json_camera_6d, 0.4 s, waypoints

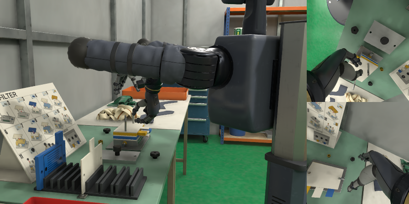R -125 -53 1361, 9 100 0, -91 9 40, 96, tips 15 -12 123, 21 106 124, 4 106 125, -13 107 122, -28 104 102. L -69 59 1178, -67 44 60, -53 -85 3, 13, tips 15 -33 124, 23 -61 126, 7 -62 125, -10 -40 66, -22 -39 59. Base. Camera 398, 1 -99 -17
{"right": {"position": [-0.125, -0.053, 1.361], "rotation": [-0.398, 0.037, -0.917, -0.913, 0.087, 0.400], "gripper": 0.096, "thumb": [0.015, -0.012, 0.123], "index": [0.021, 0.106, 0.124], "middle": [0.004, 0.106, 0.125], "ring": [-0.013, 0.107, 0.122], "little": [-0.028, 0.104, 0.102]}, "left": {"position": [-0.069, 0.059, 1.178], "rotation": [-0.518, 0.300, -0.801, -0.531, -0.847, 0.026], "gripper": 0.013, "thumb": [0.015, -0.033, 0.124], "index": [0.023, -0.061, 0.126], "middle": [0.007, -0.062, 0.125], "ring": [-0.010, -0.040, 0.066], "little": [-0.022, -0.039, 0.059]}, "base": [0.000, 0.000, 0.000]}

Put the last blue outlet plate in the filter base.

{"right": {"position": [-0.124, -0.054, 1.361], "rotation": [-0.400, 0.037, -0.916, -0.912, 0.086, 0.402], "gripper": 0.096, "thumb": [0.015, -0.012, 0.123], "index": [0.021, 0.106, 0.124], "middle": [0.004, 0.106, 0.125], "ring": [-0.013, 0.107, 0.122], "little": [-0.028, 0.104, 0.102]}, "left": {"position": [-0.166, 0.049, 1.077], "rotation": [-0.414, 0.444, -0.795, -0.803, -0.589, 0.090], "gripper": 0.014, "thumb": [0.015, -0.032, 0.124], "index": [0.023, -0.061, 0.125], "middle": [0.007, -0.062, 0.125], "ring": [-0.010, -0.040, 0.066], "little": [-0.021, -0.039, 0.059]}, "base": [0.000, 0.000, 0.000]}
